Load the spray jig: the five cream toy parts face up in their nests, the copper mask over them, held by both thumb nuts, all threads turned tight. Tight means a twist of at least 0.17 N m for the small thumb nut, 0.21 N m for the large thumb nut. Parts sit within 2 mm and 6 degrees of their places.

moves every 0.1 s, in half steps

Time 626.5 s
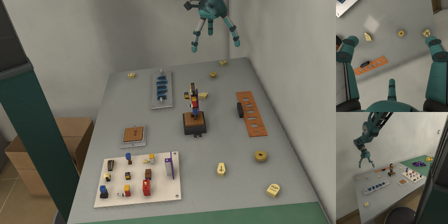C536 R527613505500600500585500552148t500416653i573542653m427542653e484531495

hold
R498508506500506496500t500506500i495497500m505497500
R496520516502514492500t500512500i490494500m510494500
R490536530502526486500t500511500i490494500m510494500
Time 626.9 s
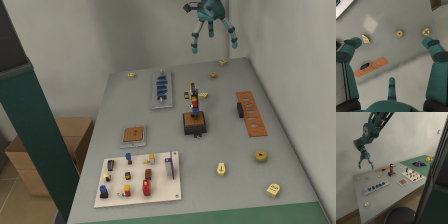C536 R526616508504600500589496546134t500425653i565538653m435538653e482533495

R482548544504540480500t500509500i491495500m509495500
R468554552506552478500t500506500i491495500m509495500
R456554552508560482500t500505500i491495500m509495500
R444550548508564488500t500505500i491495500m509495500
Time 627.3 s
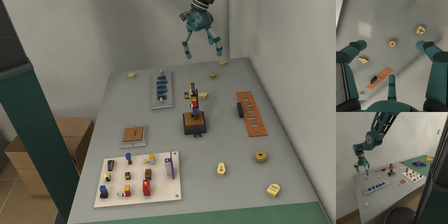C536 R519627518518598499598482508113t500433653i555532653m445532653e471545495

R434544542508564492500t500507500i491495500m509495500
R424536539510564498500t500508500i491495500m510495500
R416528533510562506500t500508500i490494500m510494500
R412522529510558512500t500508500i490494500m510494500
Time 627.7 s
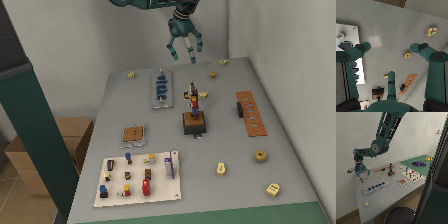C536 R503634526516599497591484462090t500442653i544525653m456525653e455556492

R408516527510556516500t500508500i490494500m510494500
R414510523508550516500t500508500i490494500m510494500
R424504519506540518500t500508500i489494500m511494500
R440500514506530516500t500511500i489494500m511494500
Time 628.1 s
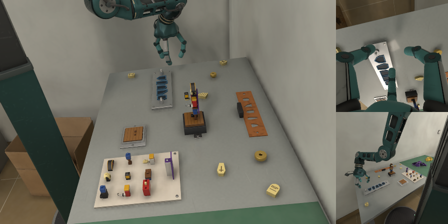C536 R485636531504600498574496433064t500452653i532518653m468518653e442562487

R458500508504520510500t500512500i489493500m511493500
R476500504502510506500t500513500i495497500m505497500
Rt500513499i494497499m505497499
Rt500513499
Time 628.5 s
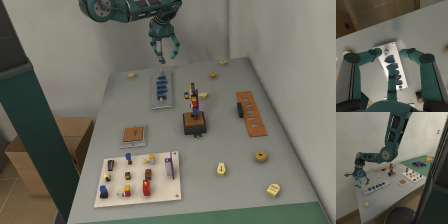C536 R480636532500600500569500428044t500466653i524514653m476514653e438564485

Rt500507498i488493496m512493496
Rt500501500i499499500m501499500
Rt500502499i498499499m502499499
Rt500510497i491495496m509495496 B497500495
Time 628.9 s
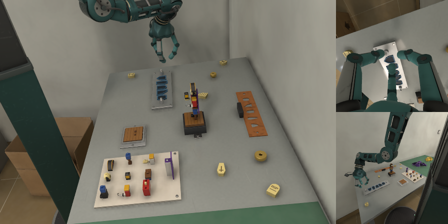C536 R480636532500600500569500428031t500473652i519511651m481511651e438564485

Rt500500501i502501501m498501501 B488500482
Rt500503499i495497498m505497498 B477501465
R496496494t500496502i508504503m493504503 B467502449
R496496492502502500500t500499501 B460502439
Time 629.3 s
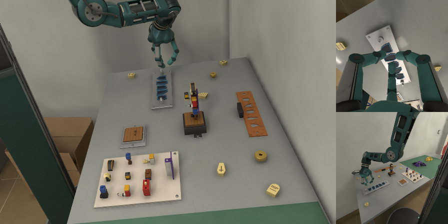C536 R480636521499600499563500422023t500477651i516509650m484509650e433564477

B456503434
B456503433
B459502439
B466502451
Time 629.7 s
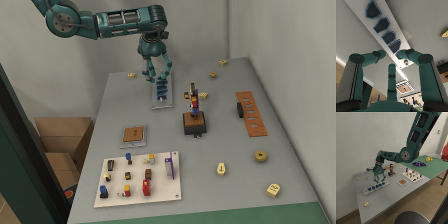C536 R471636493500600500544501410033t500475652i522512652m479512652e419564463

B476501463
B488501481
R503502503 B502500494
B517500495
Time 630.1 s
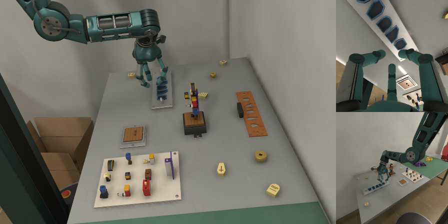C536 R469635487500600501539500408033t500475652i522512652m479512652e413564458

B532500488
B545500481
B554499476
B558499475
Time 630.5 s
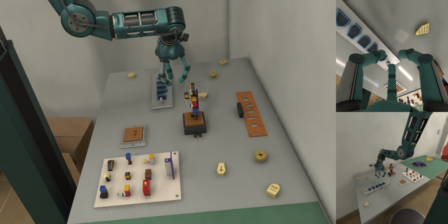C536 R492636486500600500534500406033t500475652i522512652m479512652e431564459

B557499476
B551499480
B539499484
B525500490
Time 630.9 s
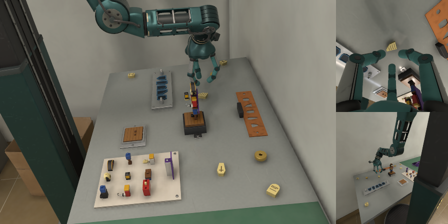C536 R512636482499600500529501404033t500475652i522512652m479512652e453564459

hold
hold
hold
hold
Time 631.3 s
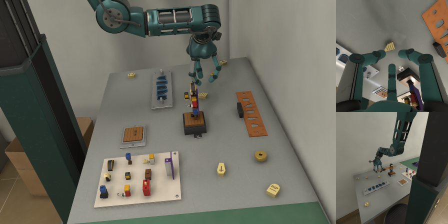C536 R513635482500600500529500404033t500475652i522512652m479512652e455564459

hold
hold
hold
hold
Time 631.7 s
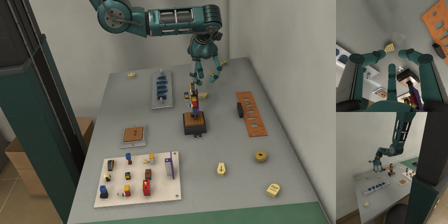C536 R514636482499600500529500404033t500475652i522512652m479512652e455564459

hold
hold
R501484502
R501476502
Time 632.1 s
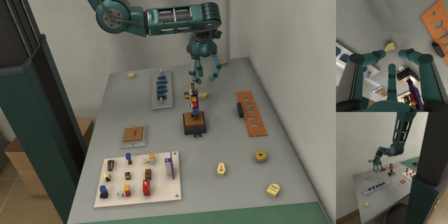C536 R514634482500600500529500404033t500475652i522512652m479512652e455564459

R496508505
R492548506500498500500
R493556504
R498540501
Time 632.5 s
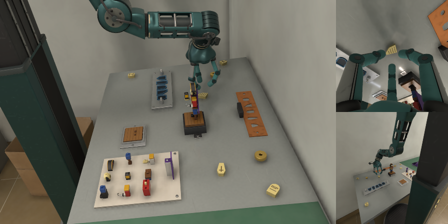C536 R513641483499600500530500404033t500475652i522512652m479512652e456564459

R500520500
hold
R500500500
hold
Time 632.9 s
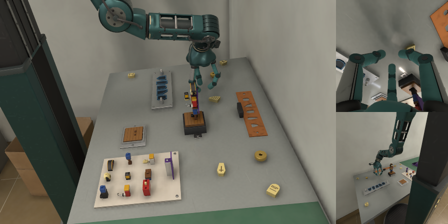C536 R513643483500600500530500404033t500475652i522512652m479512652e456563459

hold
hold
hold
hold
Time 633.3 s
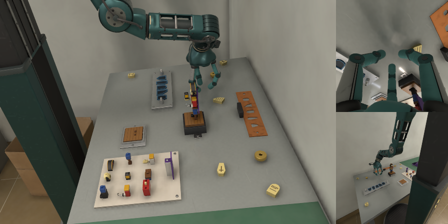C536 R513643483500600500530500404033t500475652i522512652m479512652e457563459

R515498490500504500500
R533498476500508500500
R551504460500512500500
R559512454500516500500
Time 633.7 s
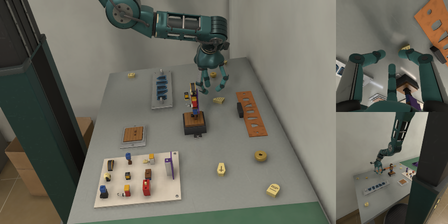C536 R519643478500600500525500403033t500475652i522512652m479512652e463561458

R549524464500516500500
R529536478499512498500
R512534489
R503524496
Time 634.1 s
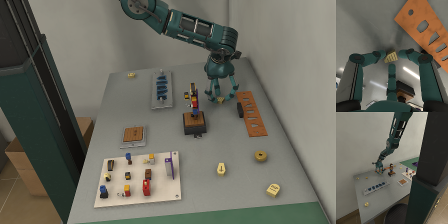C536 R527650473500600500516500401033t500475652i522512652m479512652e474556456

R500512500
hold
hold
hold
R498500501t500502500i498499500m502499500
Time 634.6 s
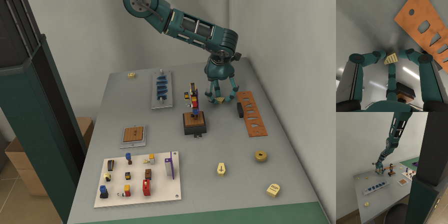C536 R527651473500600500516500401033t500475652i522512652m479512652e476555456

Rt500505500i496498500m504498500
hold
Rt500505500i496498500m504498500
Rt500505500i496498500m504498500
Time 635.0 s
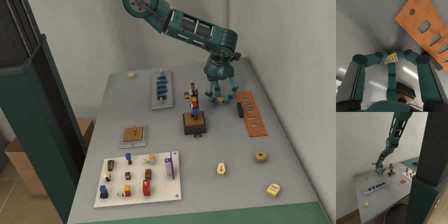C536 R526651473500600500516500401023t500481652i518510652m483510652e476555456

Rt500505500i496498500m504498500
Rt500501499i498499499m502499499
Rt500505497i493496496m507496496
Rt500509495i488493493m512493493
Rt500511495i487492493m513492493
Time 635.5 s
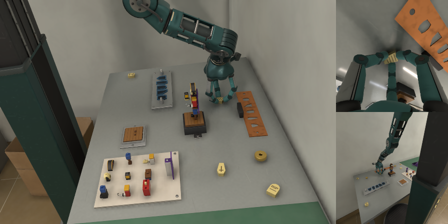C536 R526651473500600500516500401020t500482652i516509652m484509652e476555456

R501498502
R500490504
R498480510498498501500
R493470526498484501500
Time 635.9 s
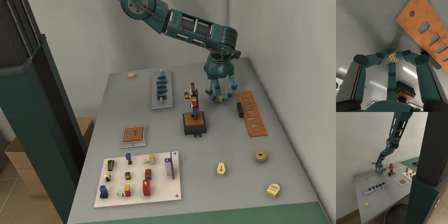C536 R526649474500600500517500401019t500482652i516509652m485509652e473556457

R490466546500466500500
R487472554501444502500
R486480552501426502500
R485486550500418500500
